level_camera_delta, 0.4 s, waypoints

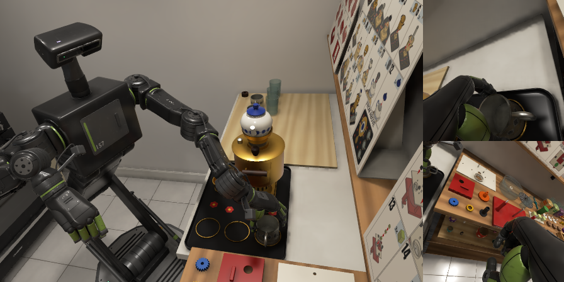R -354 571 487, 0 100 0, 83 0 -56, 8, tips 17 31 106, 18 64 108, 7 43 74, -10 41 66, -22 39 60. L 84 769 638, -1 100 -1, -96 -2 -27, 77, tips 15 -1 124, 24 -93 126, 6 -93 125, -10 -40 66, -21 -39 60. Base. Camera 827, -7 56 82, 99 12 0

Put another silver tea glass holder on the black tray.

R500500500500500500501t499500501i500500500m500500500r500500500l500500500 L517359523500500500508t500504500i500496500m500495500r500500500l500500500 B500500500
